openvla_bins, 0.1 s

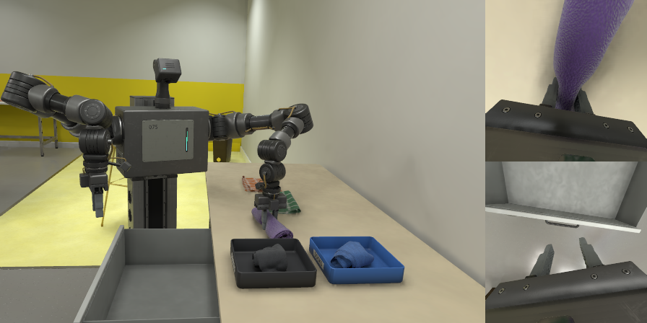R -432 145 1176, -4 97 22, 47 21 -86, 50. L 98 240 1466, -5 97 22, 96 -1 27, 27. Base. Camera 1385, 5 -97 -22

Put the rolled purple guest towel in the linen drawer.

128 128 128 128 128 128 115 128 127 128 128 128 128 58 128 128 128
